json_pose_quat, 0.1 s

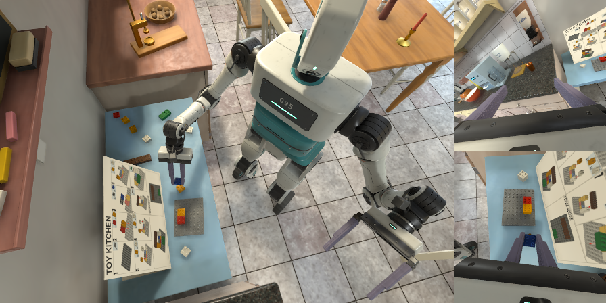R 493 -206 91, 36 29 -89, 63 -78 0, 30. L 397 406 406, 92 -13 -37, -29 -85 -43, 128. Base. Camera 626 170 1078, -35 -29 -89, -68 73 3
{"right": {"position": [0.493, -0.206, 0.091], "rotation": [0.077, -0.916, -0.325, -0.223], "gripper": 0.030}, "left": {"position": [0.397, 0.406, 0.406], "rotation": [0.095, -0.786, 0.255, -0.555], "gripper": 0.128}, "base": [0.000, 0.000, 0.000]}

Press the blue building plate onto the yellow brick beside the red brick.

{"right": {"position": [0.528, -0.165, 0.085], "rotation": [0.084, -0.908, -0.341, -0.226], "gripper": 0.020}}
